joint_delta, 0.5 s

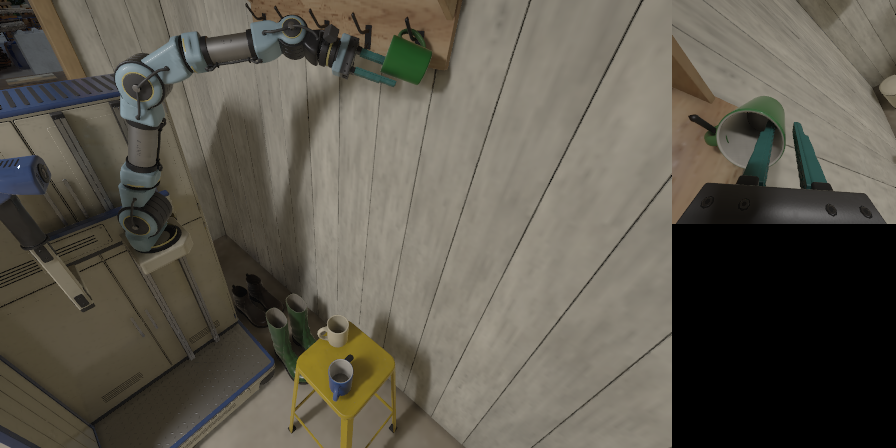R joints 44 15 7 69 -40 29 -80, 671 -632 1548, 54 -80 -27, -54 -8 -84, 25. Torso joints 732. Camera 29 -1079 1719, 56 55 -62, 70 -71 1

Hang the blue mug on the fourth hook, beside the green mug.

R494474497529494500510501
